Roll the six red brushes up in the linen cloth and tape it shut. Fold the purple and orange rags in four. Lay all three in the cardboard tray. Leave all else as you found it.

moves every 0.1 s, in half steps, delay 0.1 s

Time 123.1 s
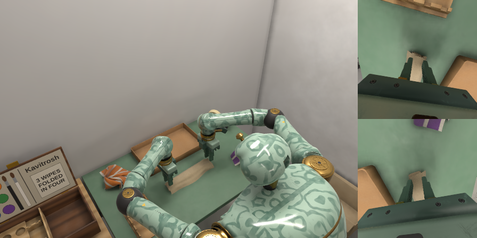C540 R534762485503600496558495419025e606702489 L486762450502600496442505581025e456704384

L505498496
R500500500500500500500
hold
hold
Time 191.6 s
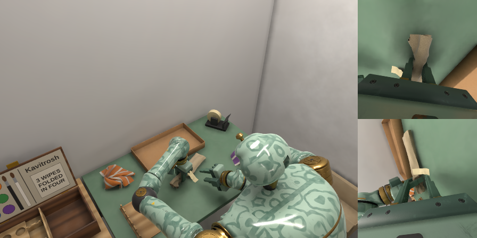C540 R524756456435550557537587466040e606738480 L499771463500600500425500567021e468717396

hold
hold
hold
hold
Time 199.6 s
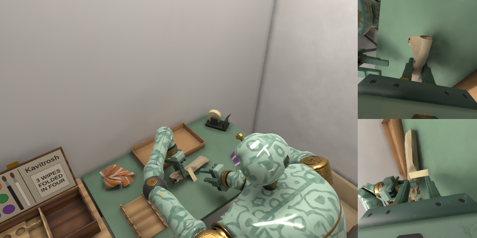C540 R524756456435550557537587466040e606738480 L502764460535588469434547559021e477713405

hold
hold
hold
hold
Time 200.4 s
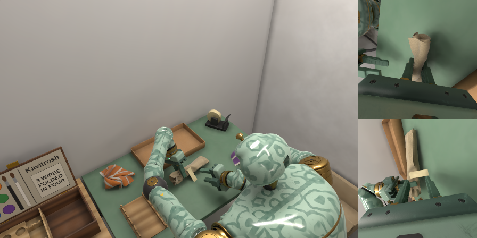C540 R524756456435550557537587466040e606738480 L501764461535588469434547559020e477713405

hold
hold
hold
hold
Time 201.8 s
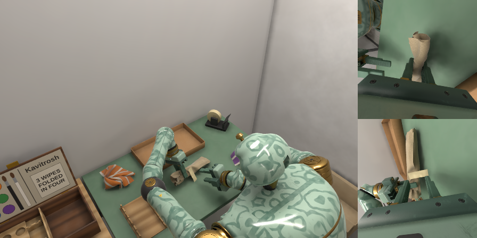C540 R524756456435550557537587466040e606738480 L503763459535588469434547559020e475712404

L505488496
L505488496
L502486496
L502486496
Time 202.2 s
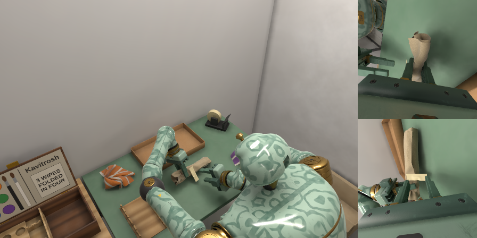C540 R524756456435550557537587466040e606738480 L504761458535588469434547559020e474711403

L504486497
L504488497
L501492498
hold
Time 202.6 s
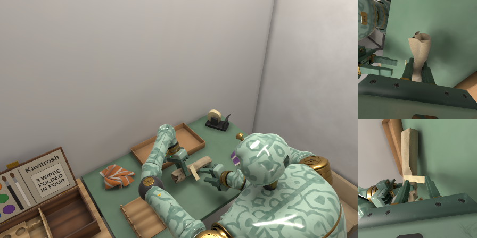C540 R524756456435550557537587466040e606738480 L504758458535588469434547559020e474709403

hold
hold
hold
hold
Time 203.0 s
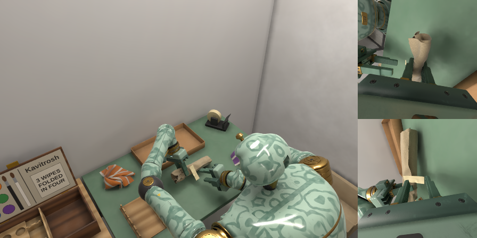C540 R524756456435550557537587466040e606738480 L504758458535588469434547559020e474709403

hold
hold
hold
hold
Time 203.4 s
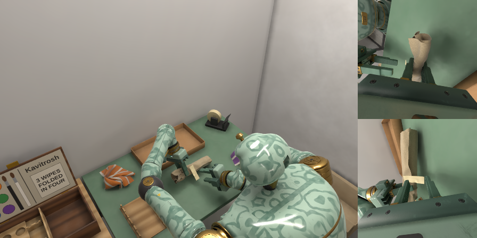C540 R524756456435550557537587466040e606738480 L504758458535588469434547559020e474709403

hold
hold
hold
hold
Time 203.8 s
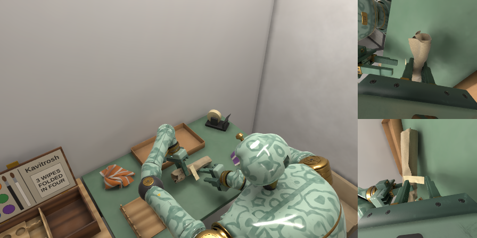C540 R524756456435550557537587466040e606738480 L504758458535588469434547559020e474709403

hold
hold
hold
hold
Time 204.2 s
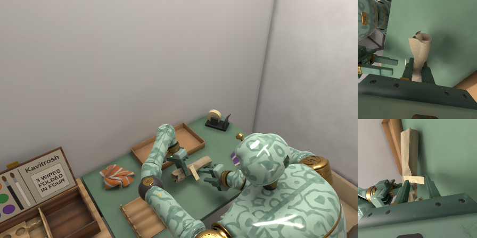C540 R524756456435550557537587466040e606738480 L504758458535588469434547559020e474709403

hold
hold
hold
hold
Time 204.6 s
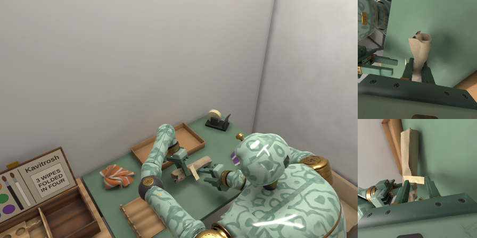C540 R524756456435550557537587466040e606738480 L504758458535588469434547559020e474709403

hold
hold
hold
hold
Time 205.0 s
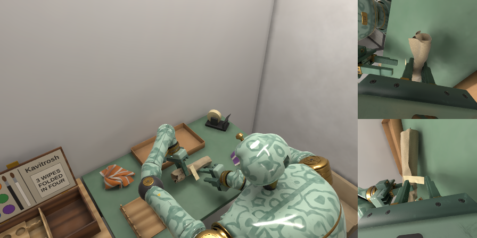C540 R524756456435550557537587466040e606738480 L504758458535588469434547559020e474709403

hold
hold
hold
hold
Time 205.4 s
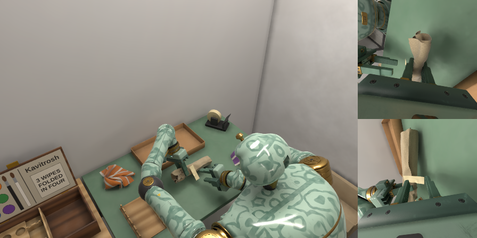C540 R524756456435550557537587466040e606738480 L504758458535588469434547559020e474709403

hold
hold
hold
hold
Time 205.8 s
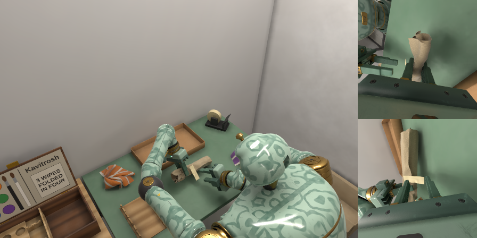C540 R524756456435550557537587466040e606738480 L504758458535588469434547559020e474709403

hold
hold
hold
hold
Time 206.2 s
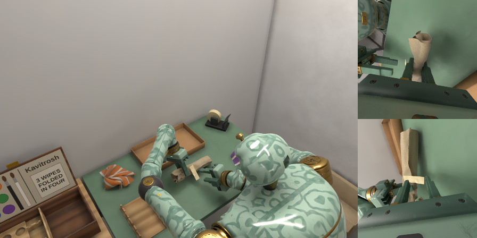C540 R524756456435550557537587466040e606738480 L504758458535588469434547559020e474709403

hold
hold
hold
hold
hold
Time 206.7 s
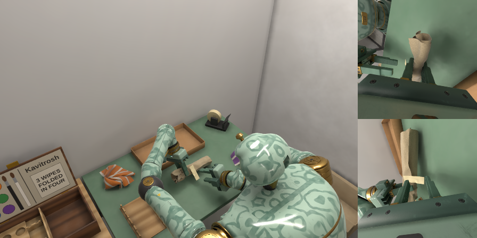C540 R524756456435550557537587466040e606738480 L504758458535588469434547559020e474709403

hold
hold
R489492503496506512507
R478486507492510520514
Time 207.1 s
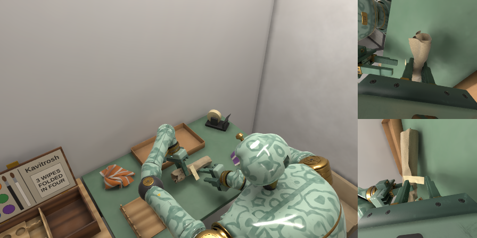C540 R523756457434549558534587465047e605739479 L504758458535588469434547559020e474709403

R475484509490512524500
R475484509490512524500
R479490509493508519500
R484496510495506513500
